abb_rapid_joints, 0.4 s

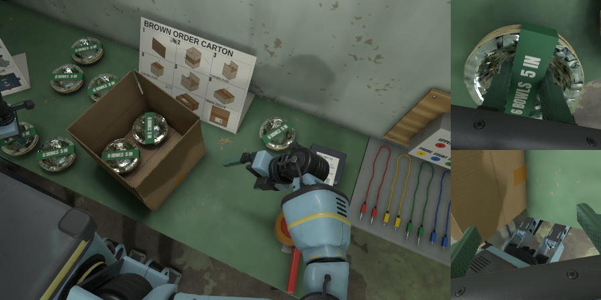R joints 124 74 -123 101 -45 70 12, 398 -333 255, -9 64 -76, -1 -76 -65, 110. L joints 95 84 -119 117 -109 67 -4, 280 461 52, -9 9 -99, -67 -74 0, 31. Torso joints 502. Base. Camera 121 -407 1054, 37 17 -91, 41 -91 0
T_ROB_R: MoveAbsJ [124.1,74.3,-123.0,101.1,-44.6,70.1,11.6], vmax, fine, tool0;
T_ROB_R: g_MoveTo 110.0;
T_ROB_L: MoveAbsJ [95.3,83.8,-119.4,116.8,-109.2,66.7,-3.6], vmax, fine, tool0;
T_ROB_L: g_MoveTo 31.0;
Set_torso [502.3];
Set_base [0.0,0.0,0.0];

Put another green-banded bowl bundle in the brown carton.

T_ROB_R: MoveAbsJ [124.1,74.2,-123.0,101.0,-44.6,70.0,11.6], vmax, fine, tool0;
T_ROB_L: MoveAbsJ [104.4,92.7,-106.0,125.6,-99.1,87.0,-8.3], vmax, fine, tool0;
T_ROB_L: g_MoveTo 26.1;
Set_base [0.1,-0.1,0.0];
